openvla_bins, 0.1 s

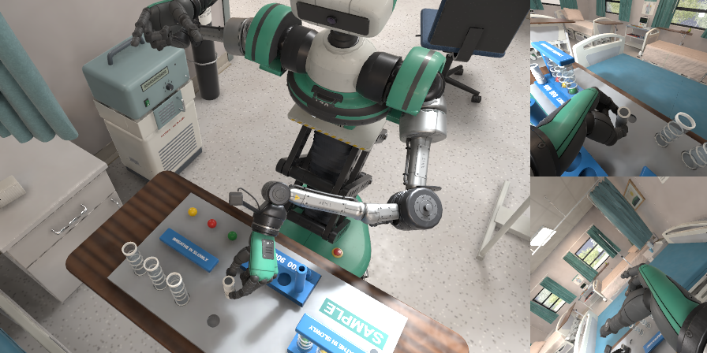R -188 -263 744, 25 80 -55, -97 16 -21, 72, tips 15 -12 123, 15 105 124, 6 44 75, -10 40 67, -22 39 60. L -72 235 828, -62 67 41, -36 -71 60, 8, tips 15 -30 124, 16 -62 125, 7 -44 64, -10 -41 57, -21 -41 52. Base. Camera 1742, 0 -63 -78

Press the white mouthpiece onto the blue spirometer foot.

128 128 128 128 128 128 190 128 128 128 128 128 128 128 128 128 128 128 128 128 128 128 141 117 135 128 128 128 0 128 128 128 128 128 128 128 128 128 128 128 128 128 128 128 128 128 128
